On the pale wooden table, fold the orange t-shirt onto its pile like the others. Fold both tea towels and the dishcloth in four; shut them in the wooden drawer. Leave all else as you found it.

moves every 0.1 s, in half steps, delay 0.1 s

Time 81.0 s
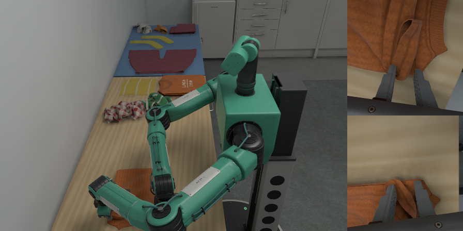C535 R483770456501599512498512401028e475703542 L423770458500599517497517401028e487687388

R500500456476500501500 L501500458472500500500e489478511
R500498450474500501500 L502498450474500501500
R501498446472500500500 L501496444474500501500
R500486452474500501500 L500486450478500501503
R500470468484500502500e502494498 L501470464484500500500
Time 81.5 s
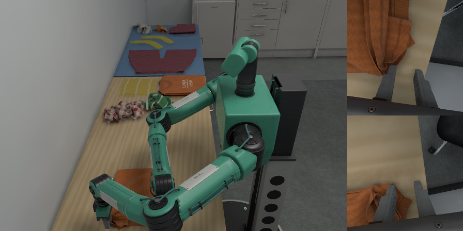C535 R482770444500599490497490401028e476708542 L423770445500600491497491400028e486682390

R502452488492500501505e496476498 L502452482
R503444504502500500500 L504446502500500500503
R502444518506500501508 L504444519504500501505
R503444525508500499500 L503444527506500501500
R502448533508500499503 L502446533506500499503
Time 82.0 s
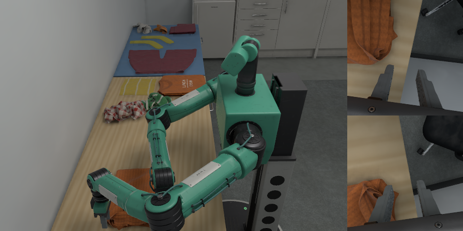C535 R482759441500599484497484401036e475702542 L423759442499599486497486401036e487676388

R502450534508500501500 L503448537506500499500
R501454540508500501500 L503452543506500501500
R502458547508500499500 L504458549506500501500
R502466551508500499503e484474532 L503466553506500499504
R501472555508500499500e485480534 L503472557506500499500
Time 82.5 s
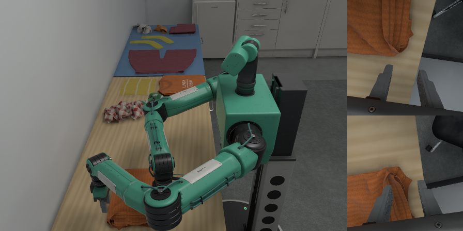C535 R482746450500600492497492400039e471696547 L423746452499600492497492400039e486672390

R503476557506500501500e485484538 L503476557506500501500
R502480559506500501500e486492543 L504478559506500501500
R502484561506500501500e488496543 L504484561506500499500
R502486561506500499500e488492547 L502484561506500499500
R503490555504500499503 L503490553504500501503
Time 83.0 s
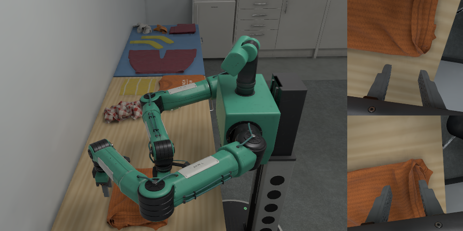C535 R482740465499600497497497400042e467692558 L423741467500600497497497400043e480670397

R501494540504500501500 L503492541504500501500
R501494524 L503494525
hold
hold
hold
